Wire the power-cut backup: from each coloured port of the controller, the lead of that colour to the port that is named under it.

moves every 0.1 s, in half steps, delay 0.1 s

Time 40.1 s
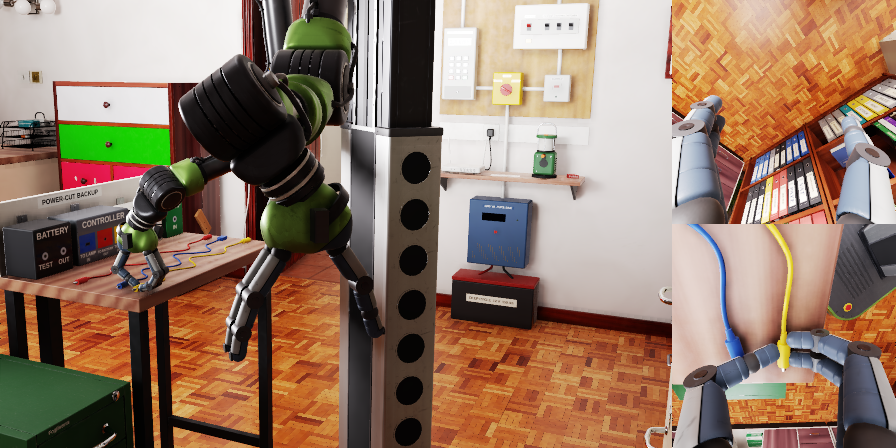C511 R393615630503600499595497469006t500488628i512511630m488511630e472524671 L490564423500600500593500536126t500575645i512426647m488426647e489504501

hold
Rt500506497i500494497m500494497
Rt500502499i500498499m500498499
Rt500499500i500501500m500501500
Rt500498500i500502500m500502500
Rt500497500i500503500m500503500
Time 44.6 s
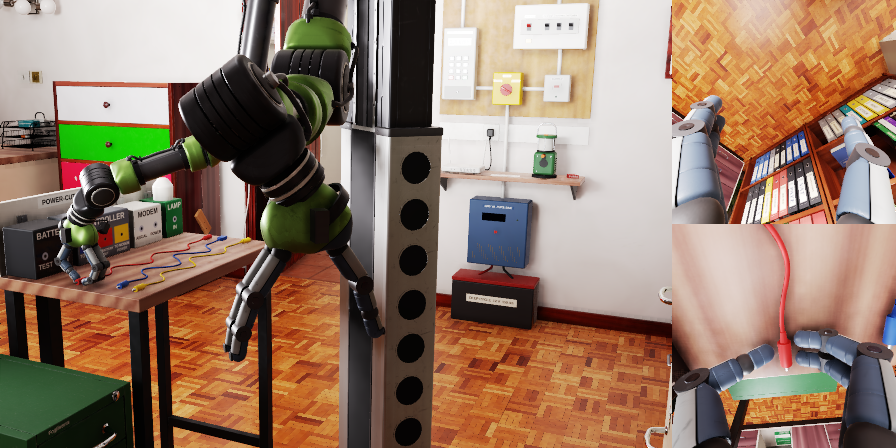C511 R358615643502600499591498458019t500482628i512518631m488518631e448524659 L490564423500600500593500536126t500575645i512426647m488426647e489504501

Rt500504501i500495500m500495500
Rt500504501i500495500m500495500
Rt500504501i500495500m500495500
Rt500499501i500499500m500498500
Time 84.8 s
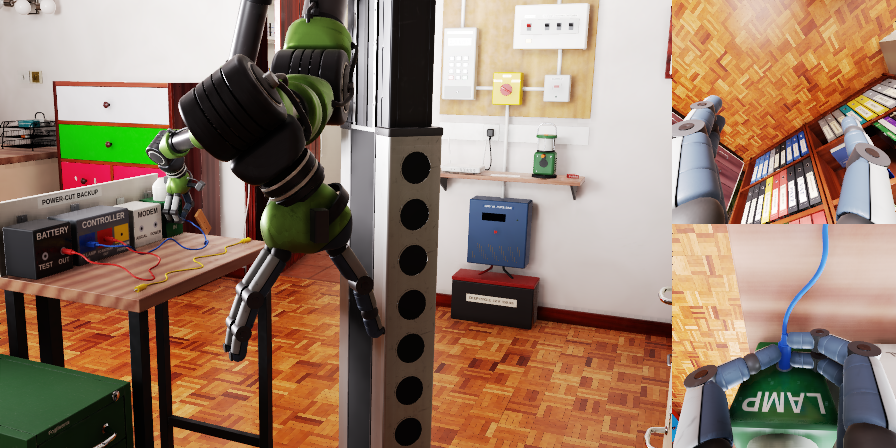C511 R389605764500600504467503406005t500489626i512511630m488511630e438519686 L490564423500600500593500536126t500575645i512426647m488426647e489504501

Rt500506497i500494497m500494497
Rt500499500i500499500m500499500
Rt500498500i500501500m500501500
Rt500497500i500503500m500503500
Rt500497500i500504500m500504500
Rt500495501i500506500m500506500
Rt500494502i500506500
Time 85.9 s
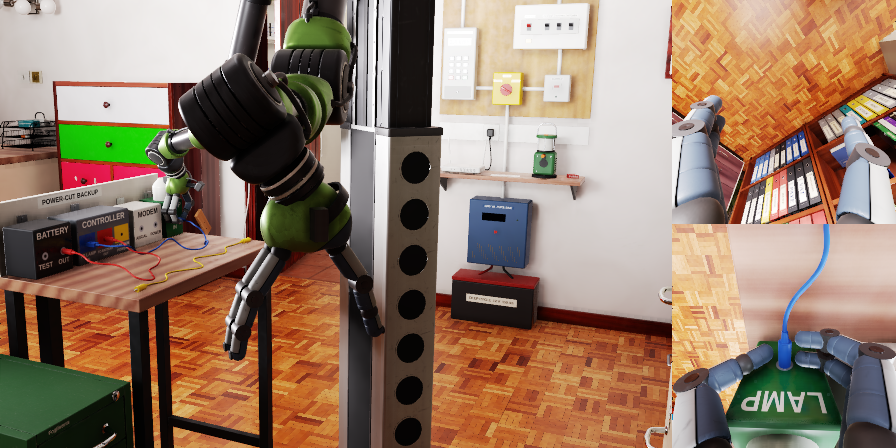C511 R388605764500600504467503406022t500481629i512519630m488519630e438519686 L490564423500600500593500536126t500575645i512426647m488426647e489504501

R521464491
R536460485498512500500m500499500
R554462477498530500500
R567474471496552500500
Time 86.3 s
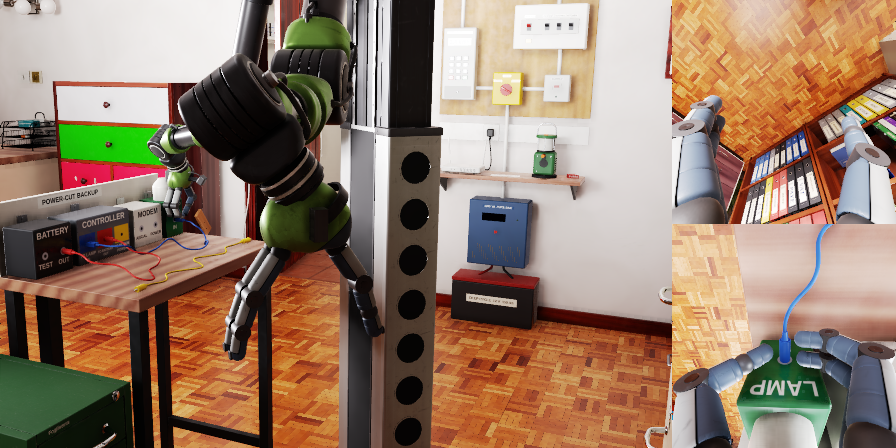C511 R392599762499600503464503407022t500480629i512518630m488519630e442522681 L490564423500600500593500536126t500575645i512426647m488426647e489504501

R574490467496572500500
R574502467496582502500
R573508469496588502500
R569510469496588502500
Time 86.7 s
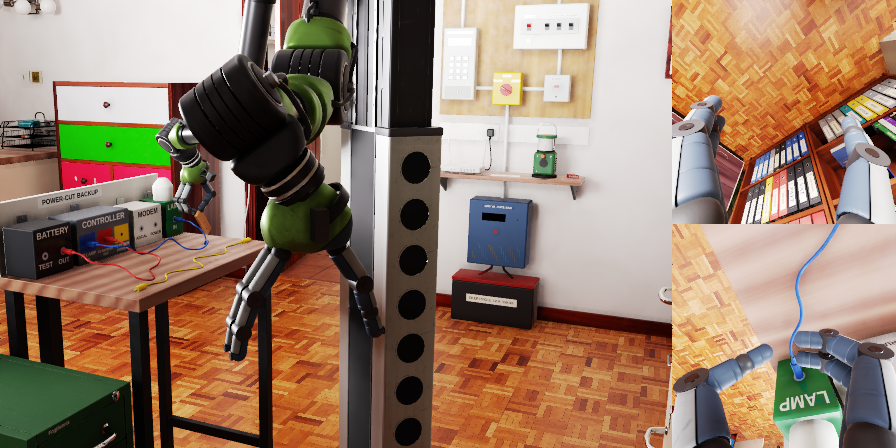C511 R404597756499600502429501429021t500480629i512518630m488519630e446523678 L490564423500600500593500536126t500575645i512426647m488426647e489504501

R569512469494590503500
R567512469495590505500
R567512471495588507500
R569510471497588508500
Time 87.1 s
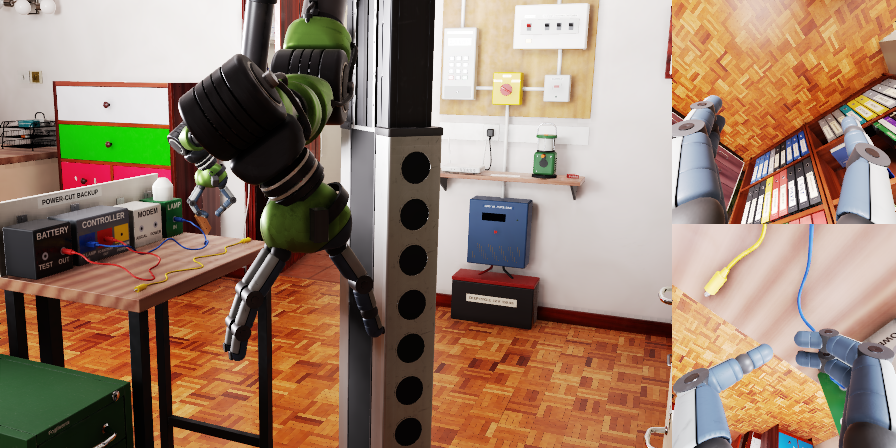C511 R415599751497600501403497475021t500480629i512518630m488519630e449523677 L490564423500600500593500536126t500575645i512426647m488426647e489504501

R571512469497588510500
R572512467499584508500
R569516469499578504500
R564520478498566498500
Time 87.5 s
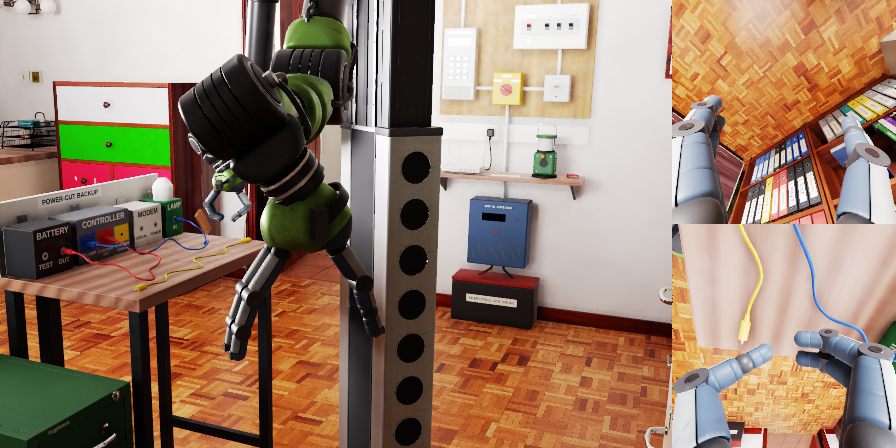C511 R427601745492600503404491525021t500480629i512518630m488519630e454524674 L490564423500600500593500536126t500575645i512426647m488426647e489504501

R551528490495550495500
R538530499495532495500
R523528505
R513520508
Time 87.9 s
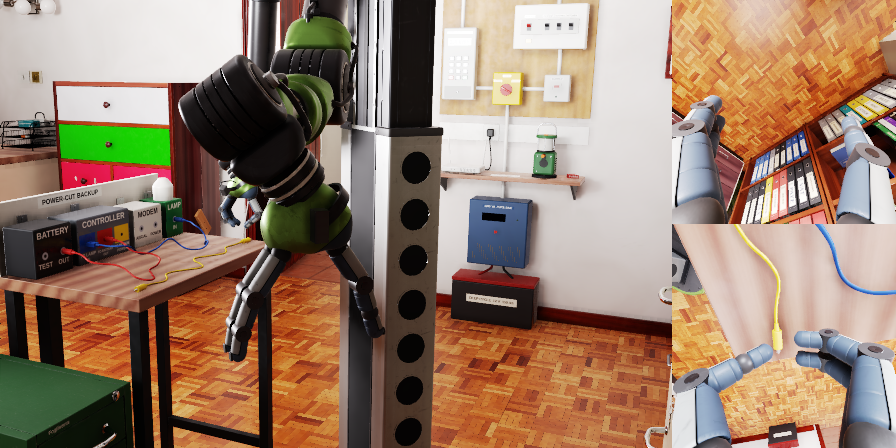C511 R436606743495600503415494552021t500480629i512518630m488519630e454524675 L490564423500600500593500536126t500575645i512426647m488426647e489504501

hold
hold
hold
hold
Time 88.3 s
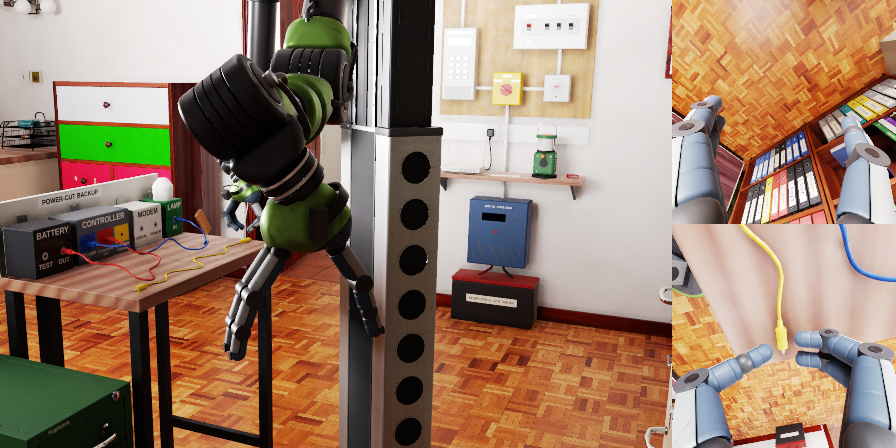C511 R437607744495600503415494553021t500480629i512518630m488519630e454524676 L490564423500600500593500536126t500575645i512426647m488426647e489504501

R500514500500500498500
R500528498500500496500
R500540498
R500542500
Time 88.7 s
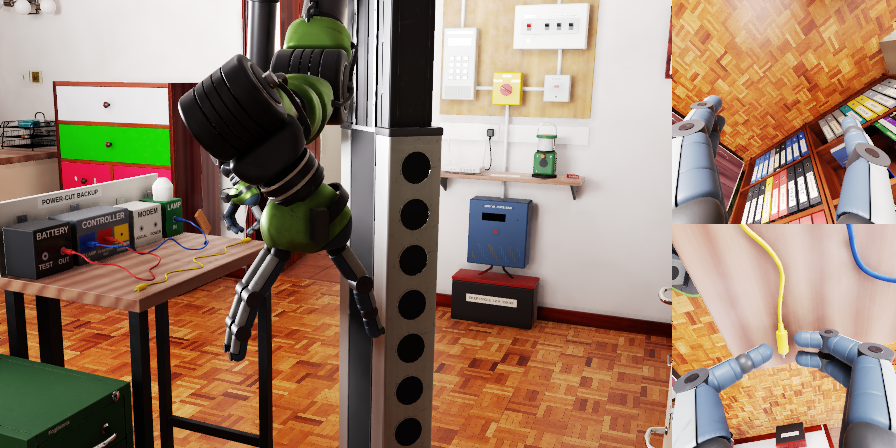C511 R436611744497600502415496553021t500480629i512518630m488519630e453524677 L490564423500600500593500536126t500575645i512426647m488426647e489504501

R502536502
R502528502
hold
R500510502500500500500t500499501
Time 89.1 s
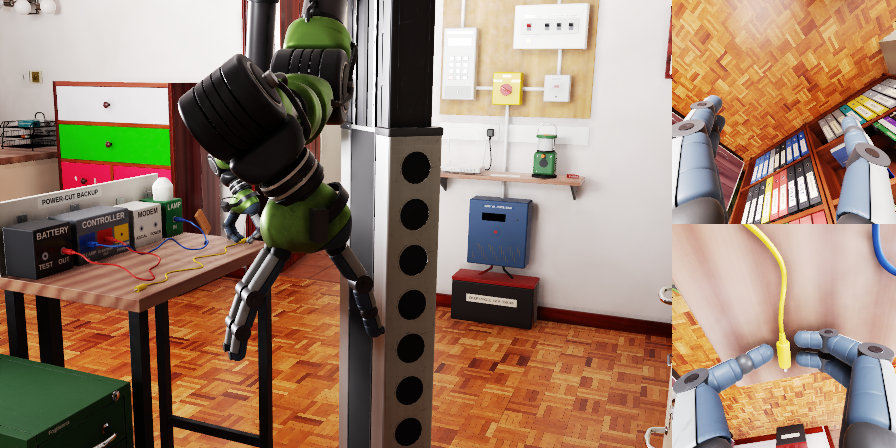C511 R437616744497600502415496553020t500481628i512518630m488519630e453523679 L490564422500600500593500536126t500575645i512426647m488426647e489504501

Rt500499502
Rt500498503
hold
hold
Rt500502502i500495500m500496500
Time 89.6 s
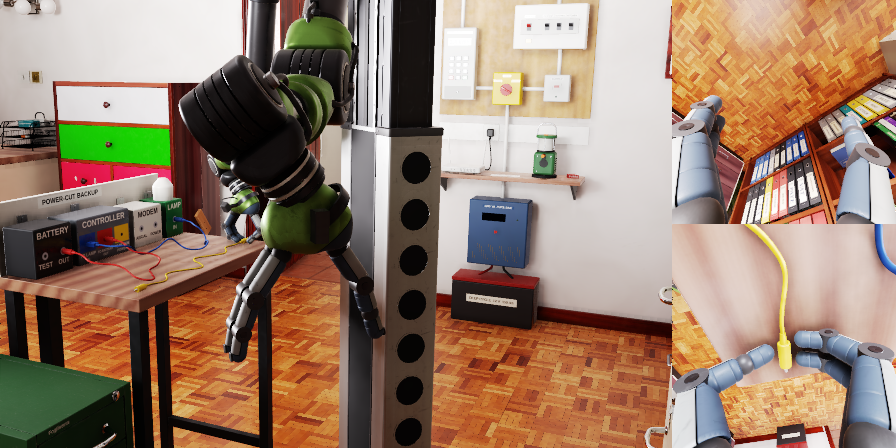C511 R437616744498600502415497553020t500482628i512518630m488519630e452523680 L490564422500600500593500536126t500575645i512426647m488426647e489504501

Rt500503502
Rm500496500
Rt500503501i500495500m500496500
Rt500503501i500495500m500496500
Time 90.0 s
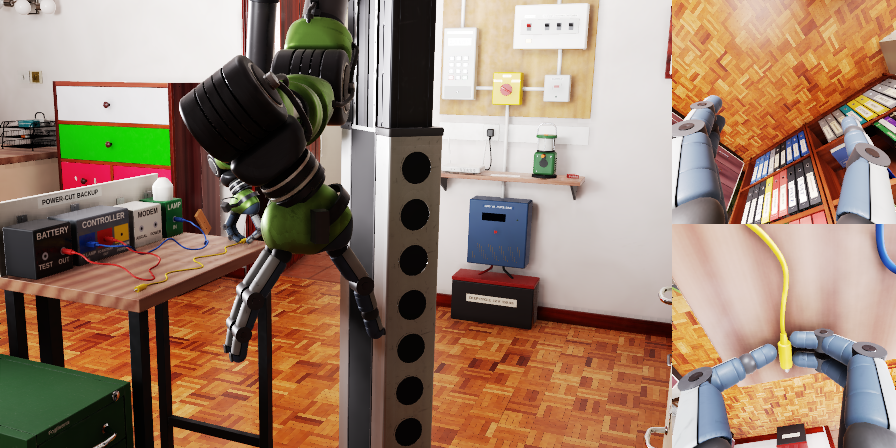C511 R437616743498600502415497553012t500485628i512513630m488514630e452523680 L490564422500600500593500536126t500575645i512426647m488426647e489504501

Rt500503502m500496501
Rt500498502i500500501m500500501
Rt500502499i500497498m500497498
Rt500508495i500493495m500493495
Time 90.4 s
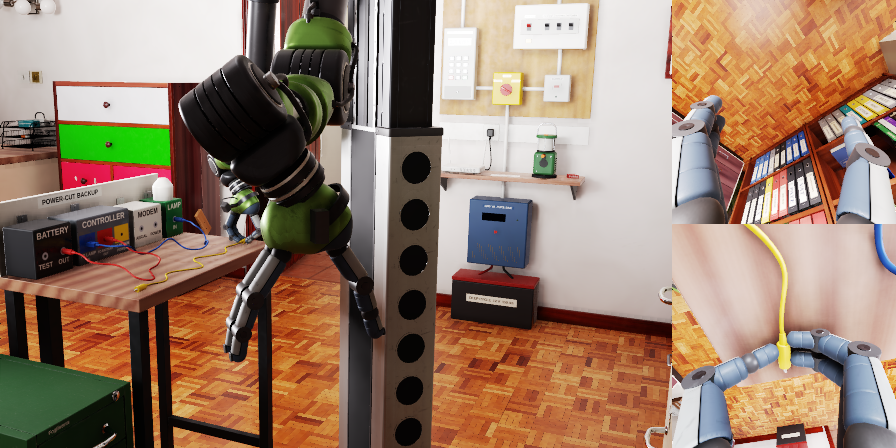C511 R437616744497600502415497553009t500486628i512511631m488513631e452523680 L490564422500600500593500536126t500575645i512426647m488426647e489504501

Rt500512492i500490493m500490493
R500498502t500511494i500491495m500491495
R500482502i500491496m500491496
R498462502500494500500
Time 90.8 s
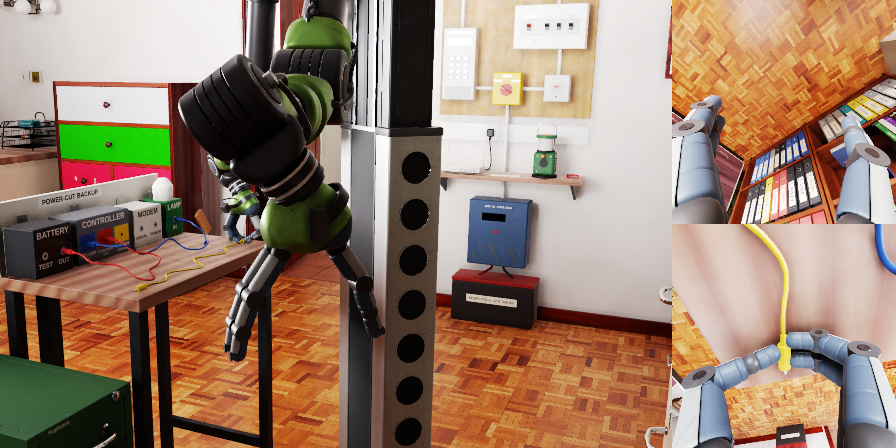C511 R436615744497600502415496552005t500489626i512510629m488512630e453523679 L490564423500600500593500536126t500575645i512426647m488426647e489504501

R496442500500482500500i500490495m500490495
R486430498498464498500t500510495
R471422496498446498500
R449434494498428496500
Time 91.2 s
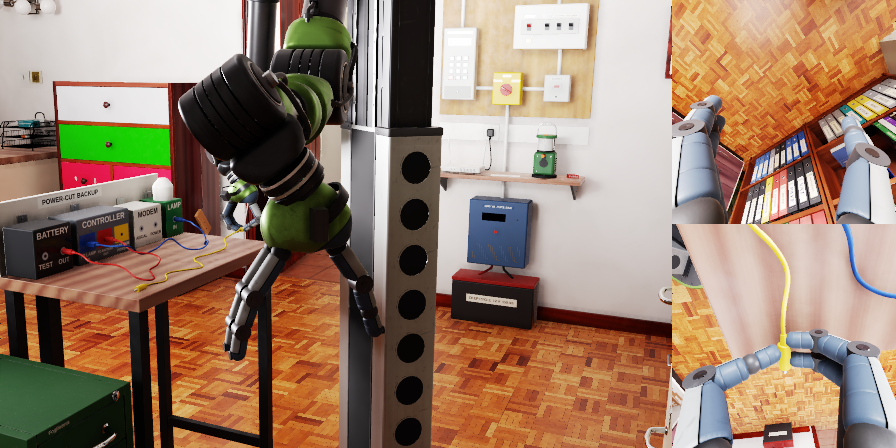C511 R434604743497600501407497537005t500489626i512510630m488511630e454524674 L490564423500600500593500536126t500575645i512426647m488426647e489504501

R428454491500416496500
R412476489500408496500
R408486487500404496500
R406490490500404496500
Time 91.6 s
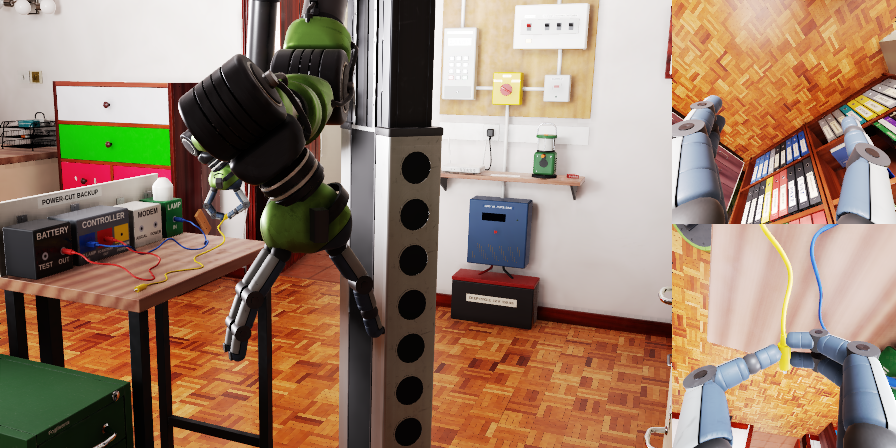C511 R420598741500600500401500486005t500489626i512510630m488512630e453525671 L490564423500600500593500536126t500575645i512426647m488426647e489504501

R406492490502404498500
R406492490502404498500
R404492488502404498500
R404500490502408498500
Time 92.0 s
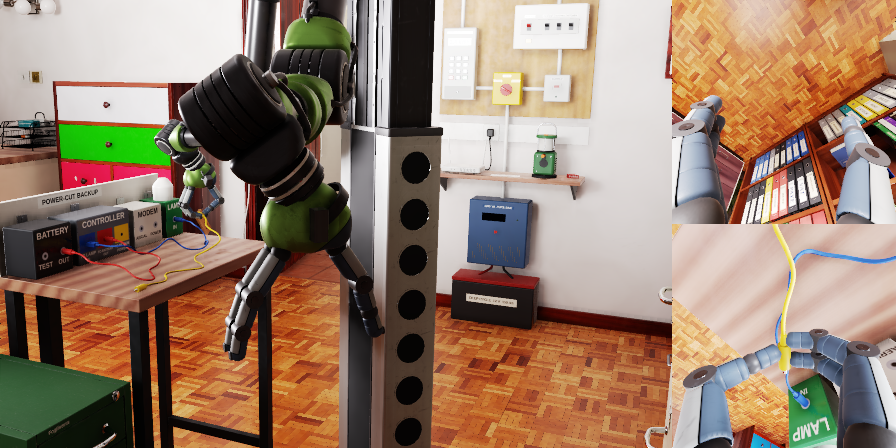C511 R404597739502600501425502434005t500489626i512510630m488512630e452525670 L490564423500600500593500536126t500575645i512426647m488426647e489504501

R407514496502416500500
R420532502502430500500
R438544508502448502500
R457542509502468502500
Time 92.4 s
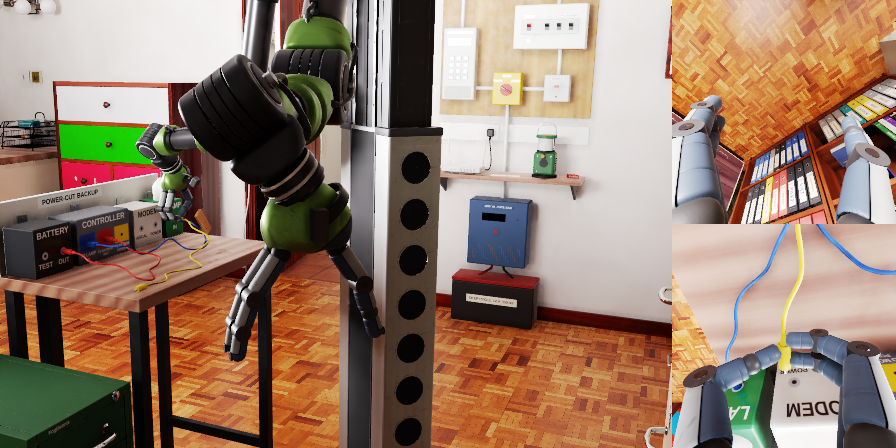C511 R390601739502600503460504409005t500489626i512510630m488512630e448524671 L490564423500600500593500536126t500575645i512426647m488426647e489504501

R473532511500484502500
R485518508
hold
hold
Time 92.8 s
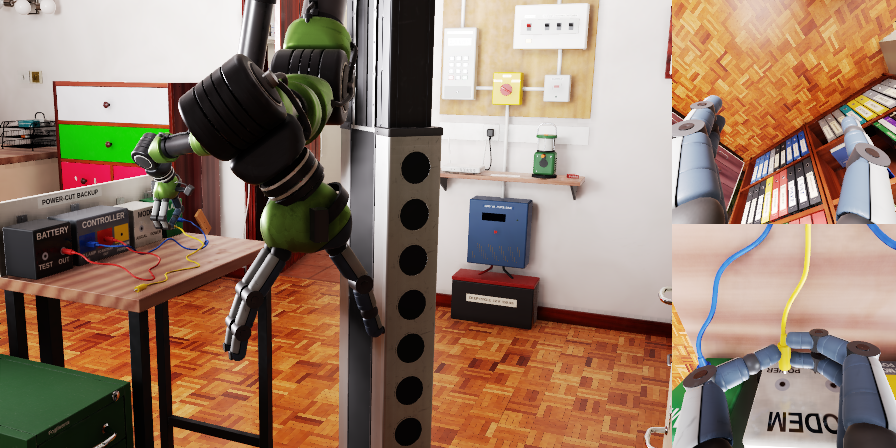C511 R386605740501600503466504406005t500489626i512510630m488512630e445523673 L490564423500600500593500536126t500575645i512426647m488426647e489504501

hold
R491502507500506500500
R483502512500510500500
R478502515
R478500515
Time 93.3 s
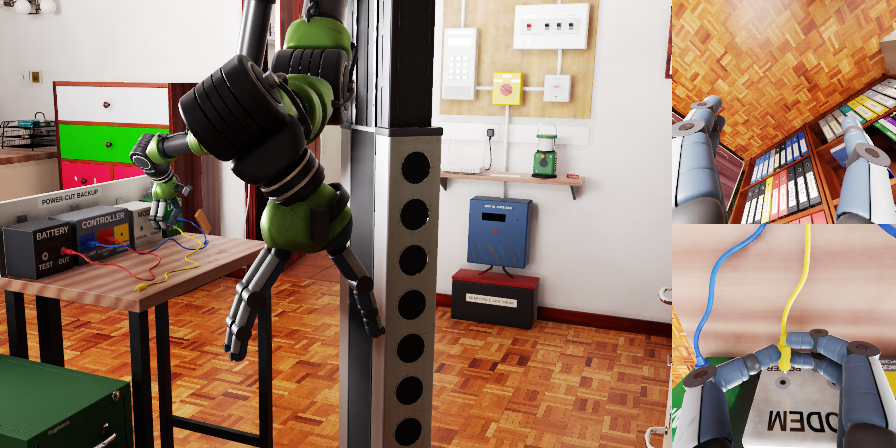C511 R383605741502600503463504407005t500489626i512510630m488512630e442523675 L490564423500600500593500536126t500575645i512426647m488426647e489504501

R481500510
R483498510
R483496510
R477494513
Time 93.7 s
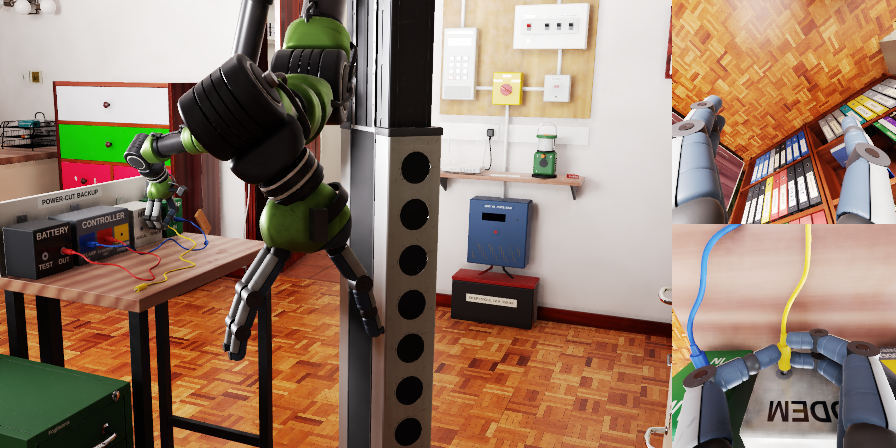C511 R381605742502600503462504408005t500489626i512510630m488511630e439522677 L490564423500600500593500536126t500575645i512426647m488426647e489504501

R472494516
R468496518
R466494518
R472496516
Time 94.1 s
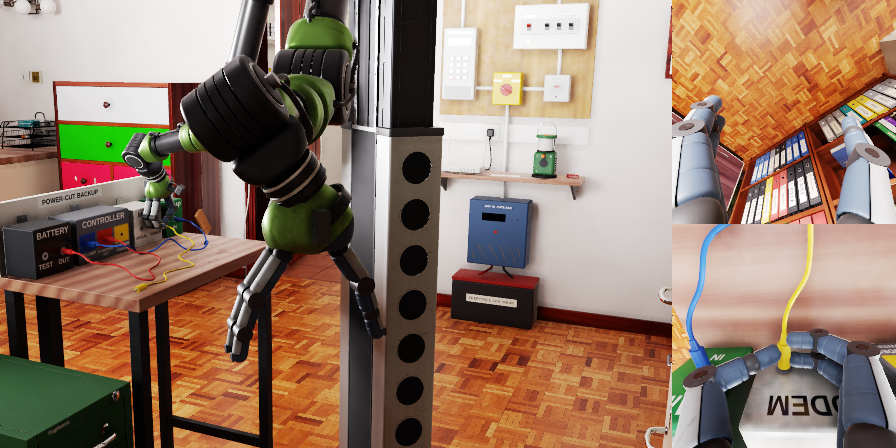C511 R379605743502600503462504408005t500489626i512510630m488511630e436521679 L490564422500600500593500536126t500575645i512426647m488426647e489504501

R481496510
R489500507
R495500505
R498500502
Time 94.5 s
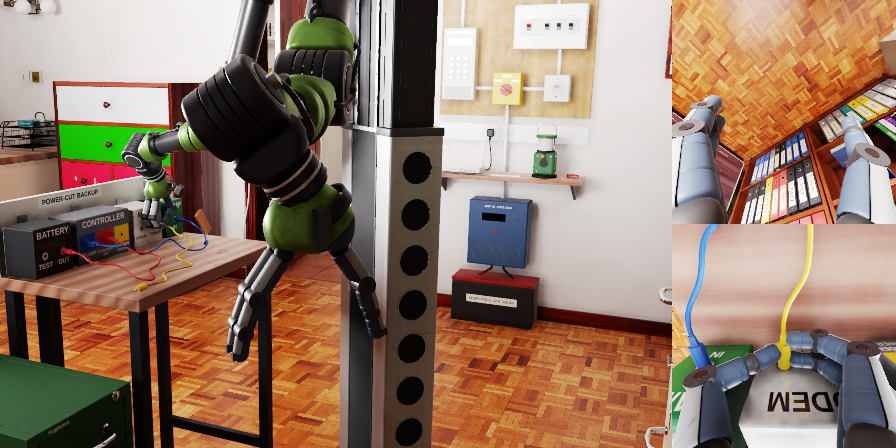C511 R379605743502600503462504407005t500489626i512510630m488511630e437521678 L490564422500600500593500536126t500575645i512426647m488426647e489504501

R498500502
hold
hold
Rt500508496i500492496m500492496
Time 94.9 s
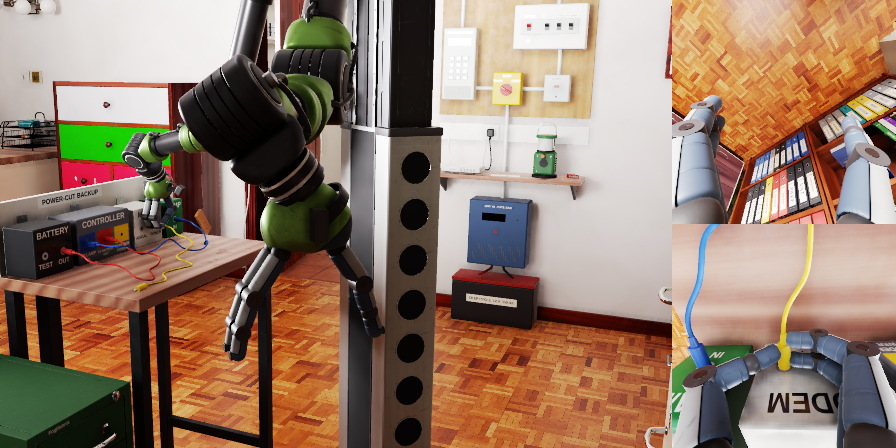C511 R379605743502600503462504407005t500489626i512510630m488511630e438521678 L490564423500600500593500536126t500575645i512426647m488426647e489504501

Rt500503499i500497499m500497499
Rt500499500i500501500m500501500
Rt500498500i500502500m500502500
Rt500497500i500503500m500503500
R498502502t500496500i500504500m500504500
Ri500504500m500504500
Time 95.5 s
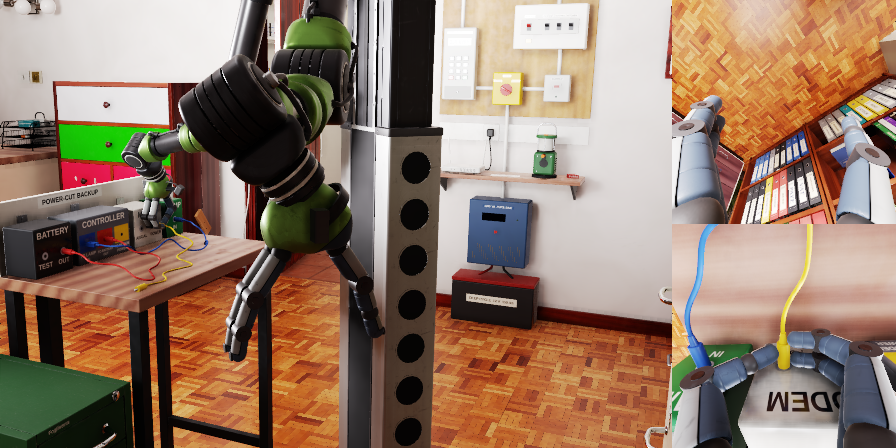C511 R379605743501600503462504407012t500485627i512513631m488514630e438521678 L490564423500600500593500536126t500575645i512426647m488426647e489504501

Rm500504500
Rt500500499m500504500
hold
R502498500t500501500
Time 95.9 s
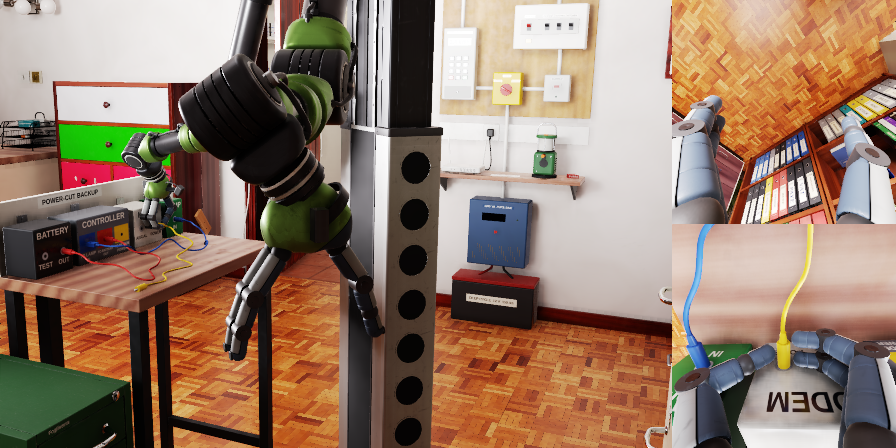C511 R379605743501600503462504407017t500483627i512516631m488517630e438521678 L490564423500600500593500536126t500575645i512426647m488426647e489504501

R502490500i500500499
R506482499
R513468492
R522460481500498500500i500501500
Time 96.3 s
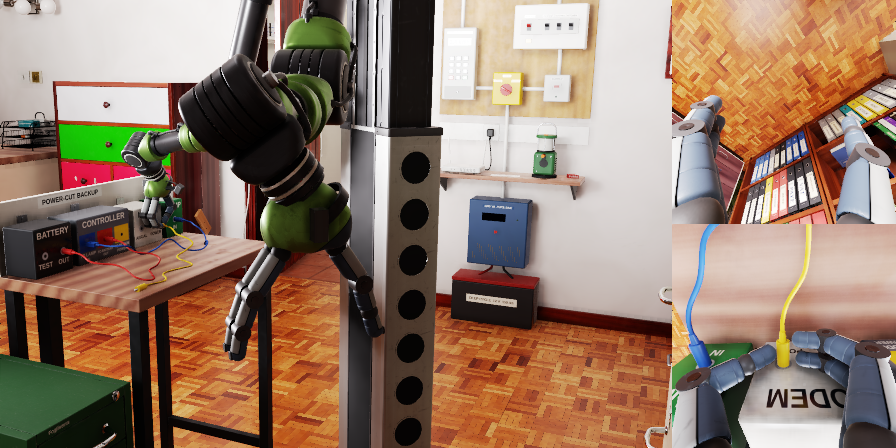C511 R379603743502600503462504407017t500484627i512516630m488519630e439522677 L490564423500600500593500536126t500575645i512426647m488426647e489504501

R528458452500490500500t500498501i500502500
R532464419498478500500t500497502i500502501
R528478388498464500500
R524494368498452500500t500498502
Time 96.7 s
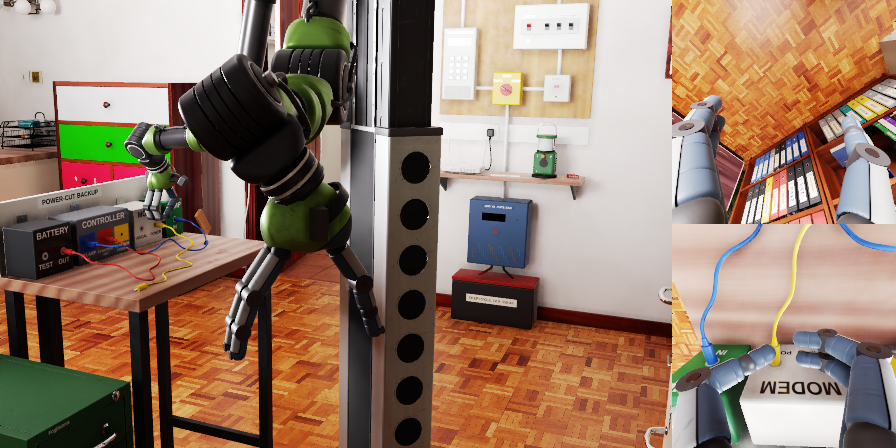C511 R384597734501600503469503405019t500482628i512518630m488519630e451525668 L490564423500600500593500536126t500575645i512426647m488426647e489504501

R518504357496444500500
R516510355496438500500
R510510358496434500500
R507512360496432500500
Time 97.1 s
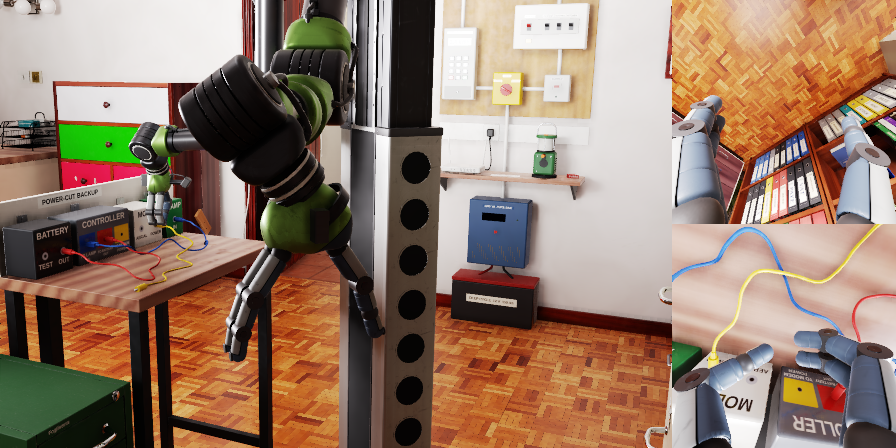C511 R387597709500600503502503400021t500481629i512518631m488519630e468525659 L490564422500600500593500536126t500575645i512426647m488426647e489504501

R499510363494430499500
R497512361494428499500
R495512362494428499500
R497512361496430499500
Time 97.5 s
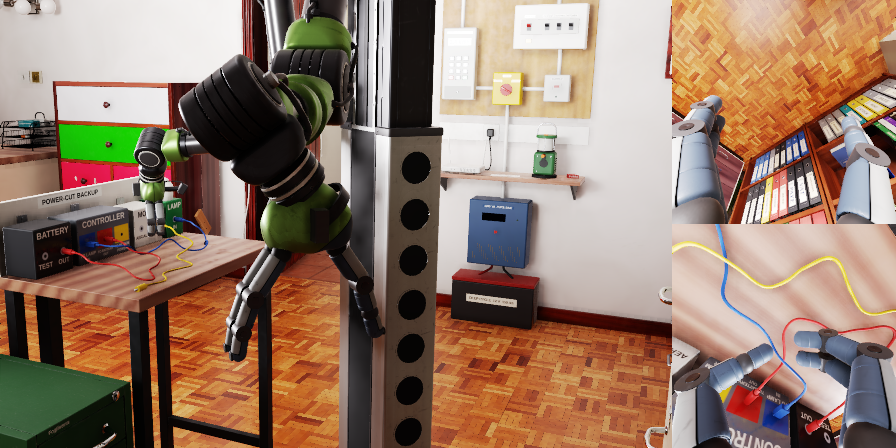C511 R387599685501600501542501409021t500481630i512518631m488519630e478523661 L490564422500600500593500536126t500575645i512426647m488426647e489504501

R503510359496432499500
R510510358496434499500
R518510355494438499500
R526510356494444499500
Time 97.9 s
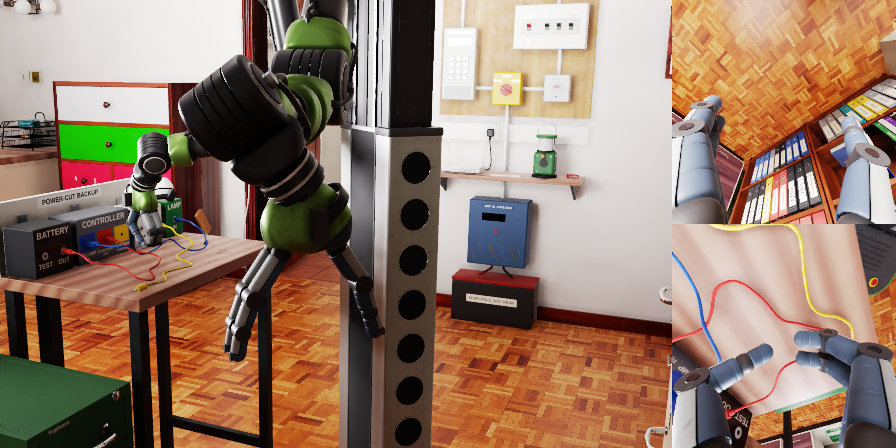C511 R388600661502600501574499433021t500481630i512518631m488519630e481522668 L490564422500600500593500536126t500575645i512426647m488426647e489504501

R531512363496452499500
R535516375496460499500
R528522398496474499500
R521528423496484499500
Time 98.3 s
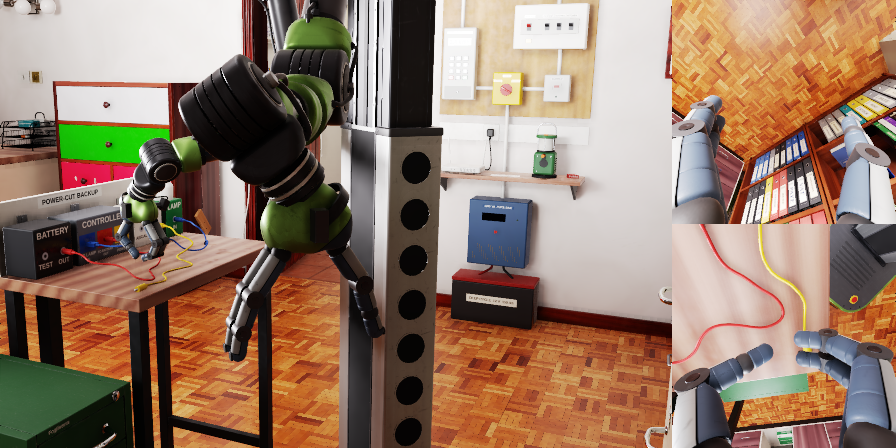C511 R393602638502600500590498456021t500481630i512518631m488519630e478523674 L490564422500600500593500536126t500575645i512426647m488426647e489504501

R508528453
R501524474
hold
R500506496
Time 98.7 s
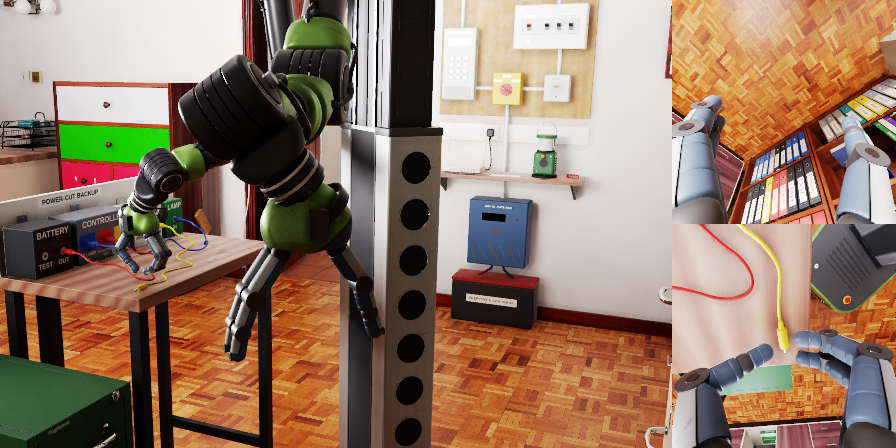C511 R395607630503600499592497460021t500481630i512518631m488519630e474523673 L490564422500600500593500536126t500575645i512426647m488426647e489504501

hold
hold
hold
R501514506500494500500
R501528510500490500500
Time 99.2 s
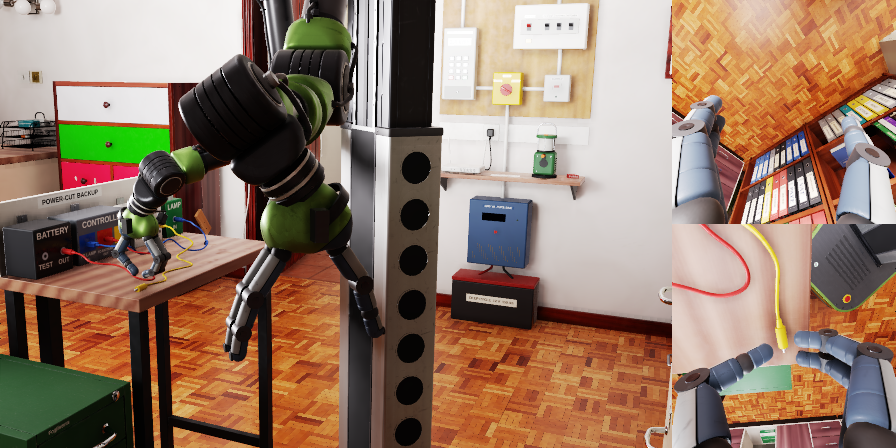C511 R395607629503600499592497460021t500481630i512518631m488519630e474523673 L490564423500600500593500536126t500575645i512426647m488426647e489504501

R501538510
R501540506
R500534502500498500500
R500528502
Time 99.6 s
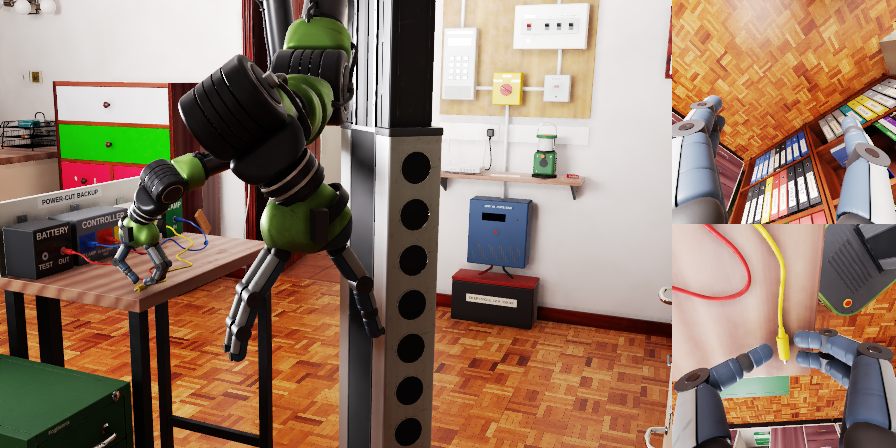C511 R394614630503600499593496464021t500481630i512518631m488519630e473524672 L490564422500600500593500536126t500575645i512426647m488426647e489504501

hold
Rt500499501
hold
Rt500498502
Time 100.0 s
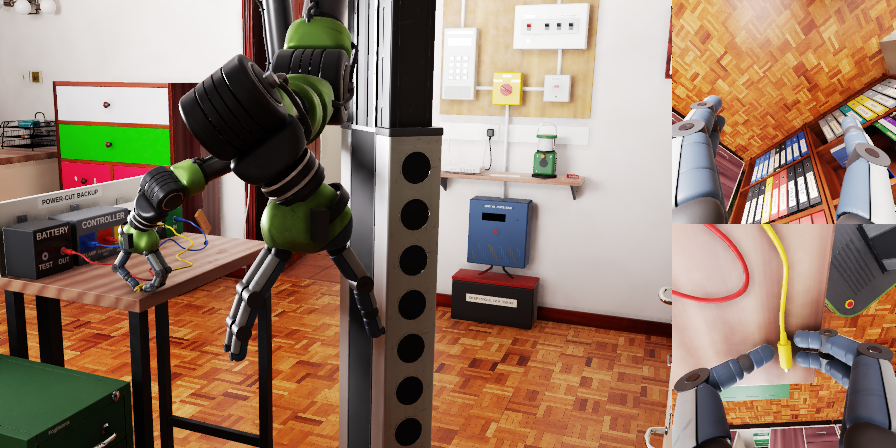C511 R394616630503600499593497464020t500482628i512518631m488519630e472524671 L490564422500600500593500536126t500575645i512426647m488426647e489504501

Rt500497502
Rt500497503
Rt500503502i500495500m500496500
hold
Ri500495500m500496500
Rt500503501i500495500m500496500
Rt500503501i500495500m500496500
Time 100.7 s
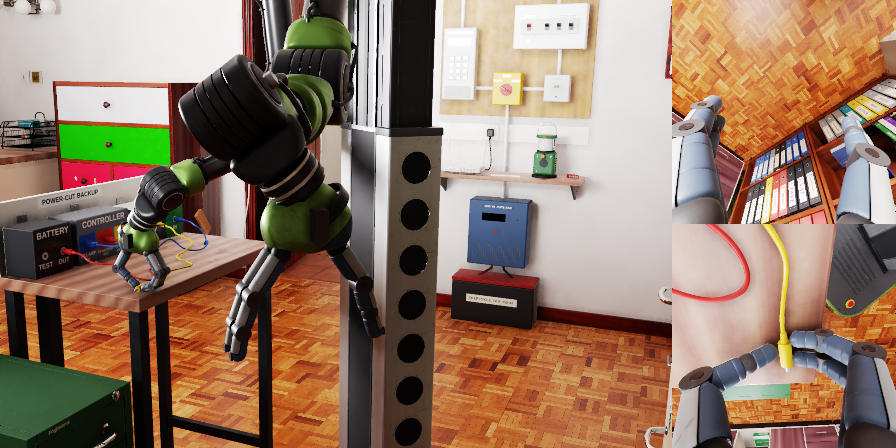C511 R394616630503600499593497465012t500485628i512513631m488515630e472524671 L490564423500600500593500536126t500575645i512426647m488426647e489504501

Rt500503501i500495500m500496500
Rt500500501i500498499m500499500
Rt500506497i500495496m500495497
R504508503t500511493i500491494m500491495
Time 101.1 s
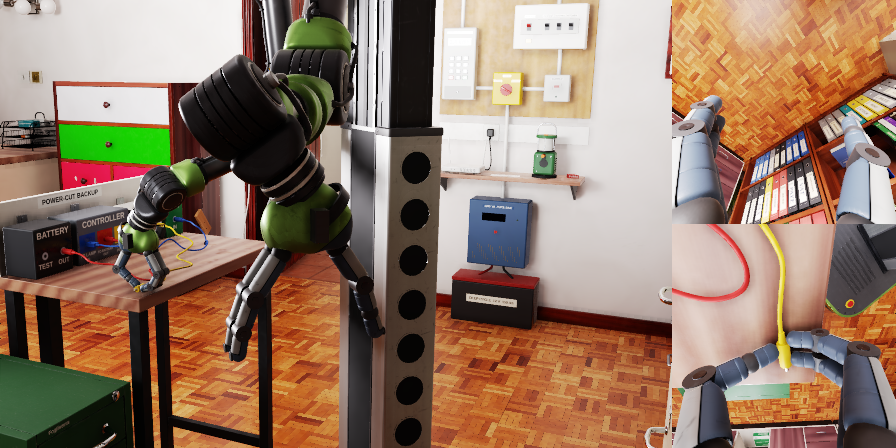C511 R394616630503600499593497465009t500486628i512511631m488513631e472524671 L490564422500600500593500536126t500575645i512426647m488426647e489504501

Rt500512492i500490493m500490494
R504498503i500489494
R502484504t500510494
R501462506500504500500i500490495
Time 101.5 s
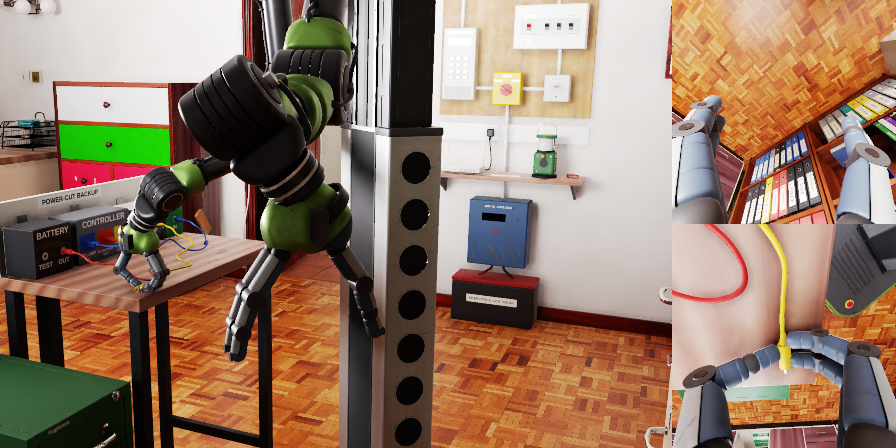C511 R394616630503600499593497465005t500489626i512510629m488512629e473524672 L490564422500600500593500536126t500575645i512426647m488426647e489504501

R499438510500512500500t500507497i500492496m500493497
R497424527500524500500t500506498i500493497m500494497
R492420551500538502500
R484432581500550502500t500508496i500492496
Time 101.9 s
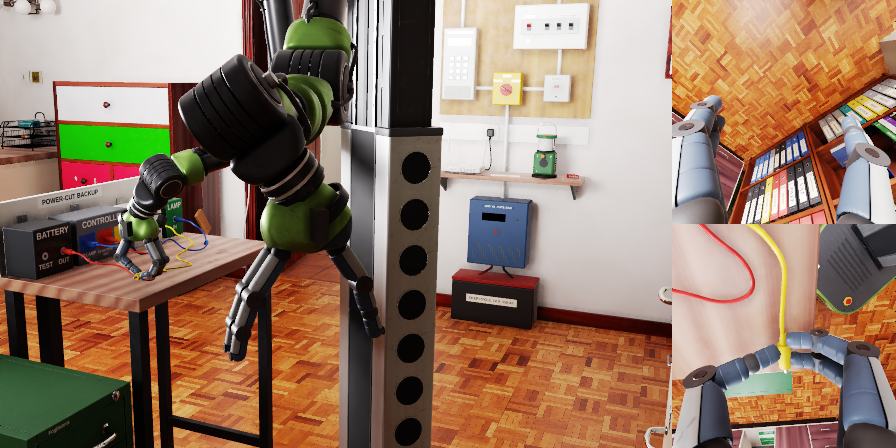C511 R394604634503600499589497454006t500488627i512510630m488512630e476523673 L490564422500600500593500536126t500575645i512426647m488426647e489504501

R477456610502562502500t500509495i500491495m500492496
R474478628504570501500t500510493i500490494m500491495
R471490637504576501500t500511493
R471494637504578503500i500489494m500490495
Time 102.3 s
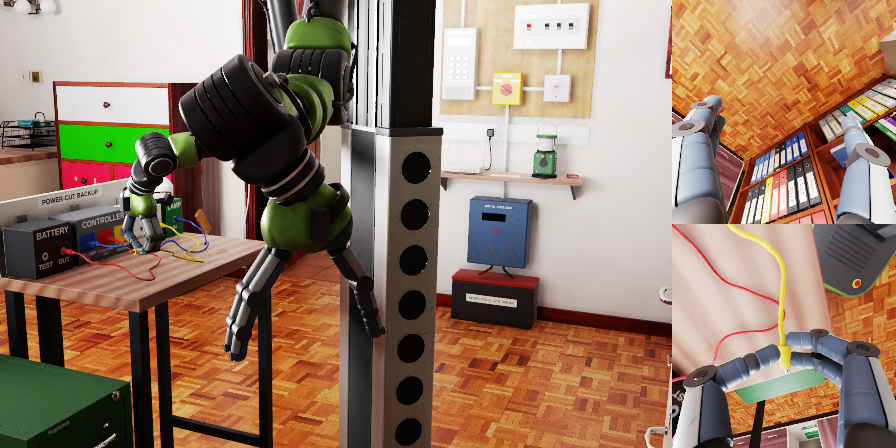C511 R390598651502600499569498427005t500489627i512510630m488512629e479523669 L490564423500600500593500536126t500575645i512426647m488426647e489504501

R471494637504580503500t500511494
R473494636506580501500
R471492637506580501500
R471494639506578499500
